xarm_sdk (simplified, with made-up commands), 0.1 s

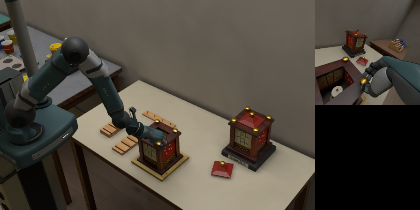R 396 399 188, -13 38 -92, 95 32 0, 17, tips 12 32 123, 24 63 125, 6 63 124. Base. Camera 1257 -616 1361, -52 62 -59, 80 60 -7
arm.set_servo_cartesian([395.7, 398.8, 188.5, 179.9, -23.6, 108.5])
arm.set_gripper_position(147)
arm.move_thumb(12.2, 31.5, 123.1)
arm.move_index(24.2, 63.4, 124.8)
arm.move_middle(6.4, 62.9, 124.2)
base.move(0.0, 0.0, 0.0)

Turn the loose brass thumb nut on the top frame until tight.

arm.set_servo_cartesian([395.7, 399.1, 188.4, 180.0, -23.4, 108.6])
arm.set_gripper_position(204)
arm.move_thumb(12.2, 28.0, 123.1)
arm.move_index(23.1, 67.9, 124.8)
arm.move_middle(6.4, 67.5, 124.2)
